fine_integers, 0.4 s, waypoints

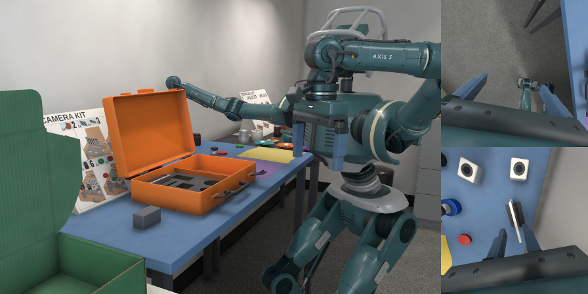R 371 -682 122, -1 1 -100, 83 -56 -1, 34. L 461 352 229, 0 0 -100, 0 -100 0, 110. Base. Camera 1002 941 417, -46 -86 -21, -88 47 1
37102,-68232,12169,-27655,-14697,74,3360,46137,35170,22871,-31409,14,-12,11000,0,0,0

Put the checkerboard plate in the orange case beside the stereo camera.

37292,-68749,6461,-27598,-14920,176,3360,46132,35172,22870,-31408,15,-11,11000,-13,16,-2
